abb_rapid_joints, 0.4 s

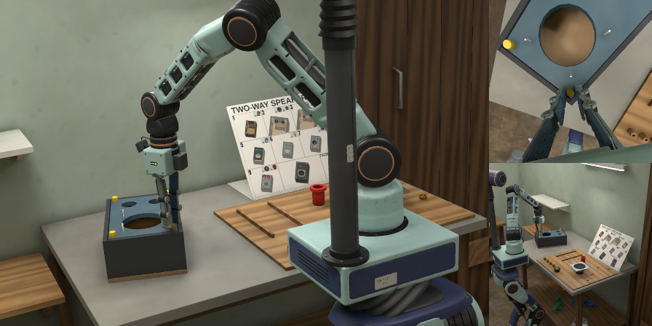R joints -67 33 -36 103 24 50 -18, 410 314 141, 2 1 -100, 61 -79 1, 22. Torso joints 355. Base. Camera -1165 812 796, 87 -39 -31, -43 -90 -7
MoveAbsJ [-67.5,33.5,-36.1,103.3,24.5,49.9,-17.6], vmax, fine, tool0;
g_MoveTo 21.6;
Set_torso [355.5];
Set_base [0.0,0.0,0.0];

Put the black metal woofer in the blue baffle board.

MoveAbsJ [-67.2,27.1,-41.6,107.8,22.2,52.6,-18.4], vmax, fine, tool0;
g_MoveTo 34.5;
Set_torso [354.6];
Set_base [0.0,-0.1,0.0];
